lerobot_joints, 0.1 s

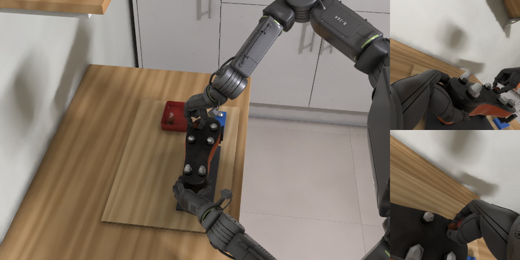R joints 113 44 -132 109 57 -60 98, 555 -234 150, -3 0 -100, 93 -36 -2, 5, tips 12 28 104, 13 53 105, 6 37 58, -8 34 52, -17 33 47. L joints 18 14 -34 94 61 -29 41, 532 -57 107, 0 -97 -26, -100 0 0, 59, tips 13 -4 105, 17 -77 106, 4 -76 105, -11 -74 102, -23 -73 92. Torso joints 714. Base. Camera 408 816 1118, 10 -72 -68, -99 -14 0
{"right_j1.pos": 112.6, "right_j2.pos": 43.9, "right_j3.pos": -131.9, "right_j4.pos": 108.5, "right_j5.pos": 57.3, "right_j6.pos": -60.3, "right_j7.pos": 98.2, "right_grip.pos": 6, "right_thumb_x.pos": 12.5, "right_thumb_y.pos": 27.8, "right_thumb_z.pos": 103.6, "right_index_x.pos": 12.7, "right_index_y.pos": 53.2, "right_index_z.pos": 104.9, "right_middle_x.pos": 5.8, "right_middle_y.pos": 37.1, "right_middle_z.pos": 58.4, "right_ring_x.pos": -8.0, "right_ring_y.pos": 34.1, "right_ring_z.pos": 52.1, "right_little_x.pos": -17.3, "right_little_y.pos": 32.9, "right_little_z.pos": 46.9, "left_j1.pos": 18.2, "left_j2.pos": 14.5, "left_j3.pos": -33.8, "left_j4.pos": 93.5, "left_j5.pos": 61.3, "left_j6.pos": -28.7, "left_j7.pos": 41.4, "left_grip.pos": 74, "left_thumb_x.pos": 12.5, "left_thumb_y.pos": -4.3, "left_thumb_z.pos": 104.5, "left_index_x.pos": 17.4, "left_index_y.pos": -76.7, "left_index_z.pos": 106.0, "left_middle_x.pos": 3.6, "left_middle_y.pos": -75.9, "left_middle_z.pos": 105.5, "left_ring_x.pos": -10.8, "left_ring_y.pos": -74.3, "left_ring_z.pos": 102.2, "left_little_x.pos": -23.2, "left_little_y.pos": -72.7, "left_little_z.pos": 92.4, "t1.pos": 714.0, "forward.pos": 0.0, "left.pos": 0.0, "turn_left.pos": 0.0}

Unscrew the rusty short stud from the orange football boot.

{"right_j1.pos": 108.3, "right_j2.pos": 55.2, "right_j3.pos": -125.7, "right_j4.pos": 107.4, "right_j5.pos": 61.7, "right_j6.pos": -41.3, "right_j7.pos": 55.3, "right_grip.pos": 0, "right_thumb_x.pos": 14.5, "right_thumb_y.pos": 43.5, "right_thumb_z.pos": 97.5, "right_index_x.pos": 15.5, "right_index_y.pos": 35.6, "right_index_z.pos": 98.6, "right_middle_x.pos": 5.8, "right_middle_y.pos": 37.0, "right_middle_z.pos": 56.3, "right_ring_x.pos": -8.0, "right_ring_y.pos": 34.1, "right_ring_z.pos": 50.1, "right_little_x.pos": -17.3, "right_little_y.pos": 32.9, "right_little_z.pos": 44.8, "left_j1.pos": 18.3, "left_j2.pos": 14.4, "left_j3.pos": -33.9, "left_j4.pos": 93.4, "left_j5.pos": 61.4, "left_j6.pos": -28.7, "left_j7.pos": 41.3, "left_grip.pos": 55, "left_thumb_x.pos": 13.0, "left_thumb_y.pos": -35.3, "left_thumb_z.pos": 99.6, "left_index_x.pos": 17.1, "left_index_y.pos": -61.6, "left_index_z.pos": 106.0, "left_middle_x.pos": 3.3, "left_middle_y.pos": -66.6, "left_middle_z.pos": 104.6, "left_ring_x.pos": -10.4, "left_ring_y.pos": -70.2, "left_ring_z.pos": 102.2, "left_little_x.pos": -23.6, "left_little_y.pos": -73.7, "left_little_z.pos": 91.6, "t1.pos": 714.0, "forward.pos": 0.0, "left.pos": 0.0, "turn_left.pos": 0.0}
